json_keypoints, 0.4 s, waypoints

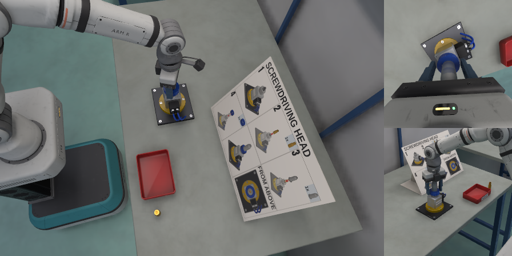R 604 25 119, -1 -1 -100, -40 -92 1, 63. Camera 525 -422 806, 14 38 -92, 96 -26 4
{"arm": {"points": [605.7, 25.5, 239.1, 621.0, 62.4, 118.6, 587.8, -13.3, 119.6]}}

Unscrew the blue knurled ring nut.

{"arm": {"points": [604.8, 25.4, 238.8, 644.7, 30.9, 118.5, 563.1, 17.8, 119.2]}}
